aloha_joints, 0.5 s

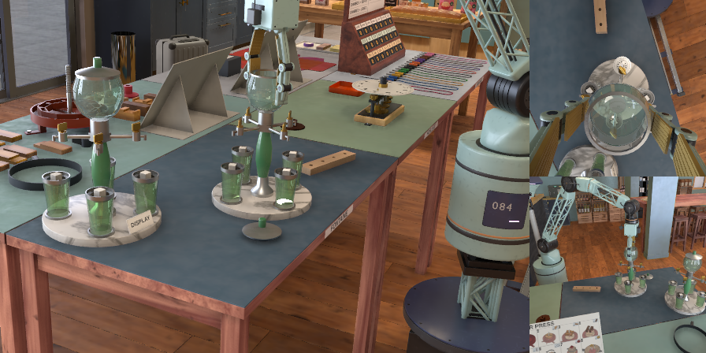R joints 59 32 80 0 68 169, 466 -716 295, -1 0 -100, 74 67 0, 106. Torso joints 18. Camera 2210 -547 738, -93 -9 -36, -11 99 5
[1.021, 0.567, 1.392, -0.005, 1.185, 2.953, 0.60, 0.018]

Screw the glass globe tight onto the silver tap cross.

[1.021, 0.568, 1.392, -0.004, 1.185, 2.951, 0.66, 0.018]
